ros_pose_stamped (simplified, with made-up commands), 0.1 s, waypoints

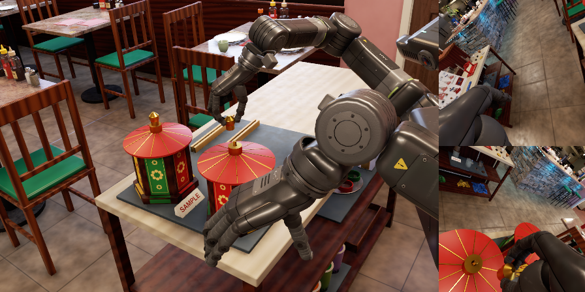R 537 -137 272, 0 0 -100, 96 29 0, 20, tips 15 30 124, 24 65 125, 6 65 125, -10 43 56, -22 42 51. L 410 380 345, 0 0 -100, -100 0 0, 96, tips 15 12 123, 21 -106 124, 4 -106 125, -13 -107 122, -28 -104 102. Base. Camera 360 788 748, 19 -84 -51, -98 -18 -8
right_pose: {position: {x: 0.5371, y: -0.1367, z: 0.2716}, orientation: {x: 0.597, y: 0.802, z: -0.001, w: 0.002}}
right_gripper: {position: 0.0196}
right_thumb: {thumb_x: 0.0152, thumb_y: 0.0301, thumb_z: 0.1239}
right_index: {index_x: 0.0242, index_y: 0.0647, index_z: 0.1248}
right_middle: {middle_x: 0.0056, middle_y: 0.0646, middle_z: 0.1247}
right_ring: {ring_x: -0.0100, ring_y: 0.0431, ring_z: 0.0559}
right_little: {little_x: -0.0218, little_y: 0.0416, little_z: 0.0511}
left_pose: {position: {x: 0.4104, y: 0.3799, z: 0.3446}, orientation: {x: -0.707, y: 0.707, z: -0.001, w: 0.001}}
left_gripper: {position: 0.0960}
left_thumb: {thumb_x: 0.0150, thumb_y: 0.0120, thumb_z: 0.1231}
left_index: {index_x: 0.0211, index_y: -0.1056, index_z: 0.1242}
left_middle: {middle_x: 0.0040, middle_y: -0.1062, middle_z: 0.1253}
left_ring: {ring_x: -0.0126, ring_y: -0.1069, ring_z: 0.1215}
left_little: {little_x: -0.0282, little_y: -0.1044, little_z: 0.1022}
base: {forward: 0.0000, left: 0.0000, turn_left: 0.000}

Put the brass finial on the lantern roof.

right_pose: {position: {x: 0.5204, y: -0.0888, z: 0.2913}, orientation: {x: 0.626, y: 0.780, z: -0.001, w: -0.001}}
right_gripper: {position: 0.0056}
right_thumb: {thumb_x: 0.0171, thumb_y: 0.0469, thumb_z: 0.1188}
right_index: {index_x: 0.0226, index_y: 0.0561, index_z: 0.1224}
right_middle: {middle_x: 0.0055, middle_y: 0.0568, middle_z: 0.1218}
right_ring: {ring_x: -0.0102, ring_y: 0.0434, ring_z: 0.0557}
right_little: {little_x: -0.0210, little_y: 0.0403, little_z: 0.0525}
left_pose: {position: {x: 0.4104, y: 0.3802, z: 0.3444}, orientation: {x: -0.708, y: 0.707, z: -0.001, w: -0.001}}
base: {forward: 0.0007, left: 0.0001, turn_left: 0.000}
